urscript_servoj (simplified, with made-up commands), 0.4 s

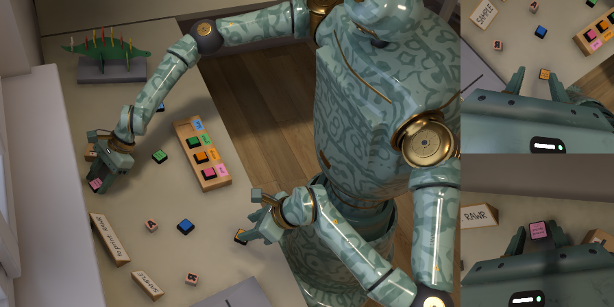R joints 91 20 -109 54 82 -33 -141, 752 -159 17, 60 20 -77, 32 -95 0, 48. L joints 58 59 -59 137 77 -80 -132, 449 154 118, 41 -40 -82, -72 -70 -1, 49. Torso joints 231. Base. Camera 777 718 1147, -27 -58 -76, -93 35 6
right: servoj([1.5908, 0.3526, -1.9025, 0.9345, 1.4334, -0.5728, -2.4549])
right: rq_move(143)
left: servoj([1.0163, 1.0336, -1.0239, 2.3895, 1.3358, -1.3980, -2.2964])
left: rq_move(142)
set_torso([0.231])
set_base([0.000, 0.000, 0.0000])

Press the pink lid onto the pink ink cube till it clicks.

right: servoj([1.5888, 0.3528, -1.9013, 0.9326, 1.4352, -0.5723, -2.4583])
right: rq_move(202)
